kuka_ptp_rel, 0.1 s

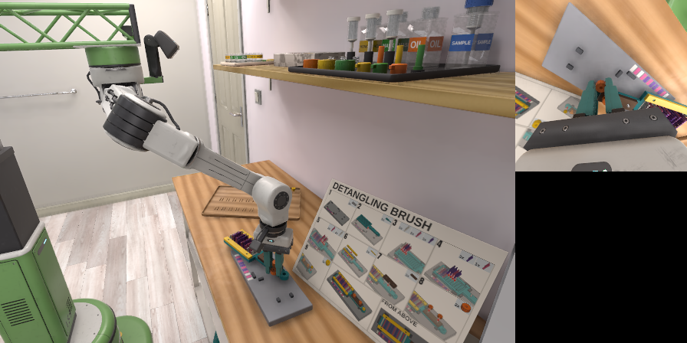R joints 88 93 -128 101 86 -53 -38, 650 -409 68, 0 0 -100, -78 63 0, 18. Torso joints 534. Base. Camera 412 -997 620, 30 87 -38, 94 -34 -4

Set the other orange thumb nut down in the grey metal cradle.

PTP_REL {A1 0.48, A2 0.10, A3 -0.06, A4 0.11, A5 0.02, A6 0.07, A7 -0.41}
GRIP(12.1)
